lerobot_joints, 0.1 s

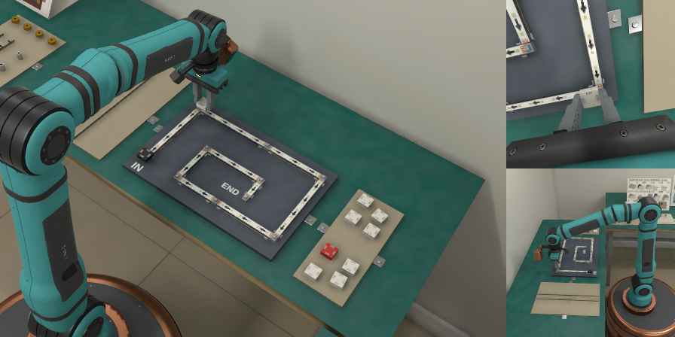R joints 8 1 110 0 70 5, 637 -87 52, -1 0 -100, 23 97 -1, 29. Camera -392 -541 1179, 60 18 -78, 36 -93 7
{"j1.pos": 8.5, "j2.pos": 0.6, "j3.pos": 109.9, "j4.pos": -0.3, "j5.pos": 69.6, "j6.pos": 4.8, "grip.pos": 27}

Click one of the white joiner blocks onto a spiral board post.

{"j1.pos": 7.0, "j2.pos": 1.1, "j3.pos": 110.0, "j4.pos": 0.2, "j5.pos": 68.5, "j6.pos": 6.5, "grip.pos": 0}
